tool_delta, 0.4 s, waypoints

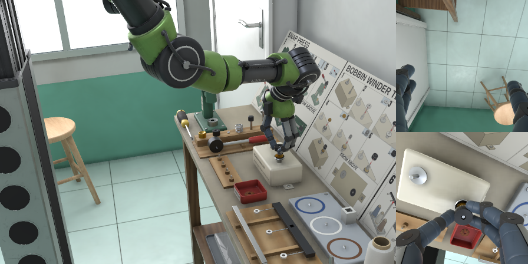R 175 587 1154, 2 100 -3, 65 -3 -76, 14, tips 0 -17 144, 12 14 146, -12 15 146. L -212 467 1817, 0 100 0, -98 0 -20, 126, tips 0 75 145, 12 -74 147, -12 -74 147. Base. Camera 689, -3 42 91, 100 6 0

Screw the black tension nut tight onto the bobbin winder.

R501502499501497624486t500530484i500477489m500475487 L500500500 B500500500
